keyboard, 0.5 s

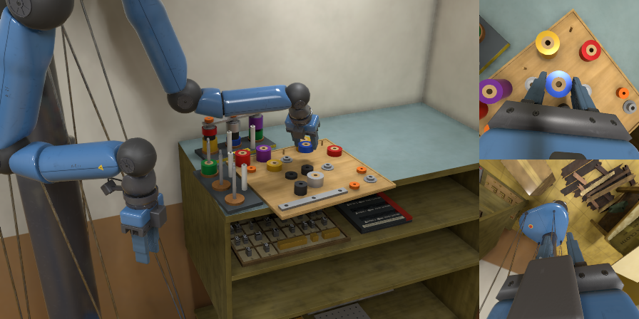R -202 684 915, 0 100 0, -35 0 -94, 30. L 204 733 1545, 21 88 44, 91 -1 -42, 48. Base. Camera 808, -1 46 89, 100 1 0

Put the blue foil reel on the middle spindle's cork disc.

L> a78 r64 s48 e5 x6
